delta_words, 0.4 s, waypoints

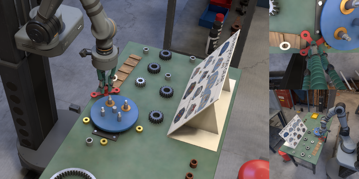R -84 1091 1132, -1 100 0, 41 1 -91, 21. Base. Camera 1135, 2 70 72, 100 -3 0

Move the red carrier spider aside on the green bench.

R left 9 up 1 near 24 cw 1 tipright 1 close 8 B500499500
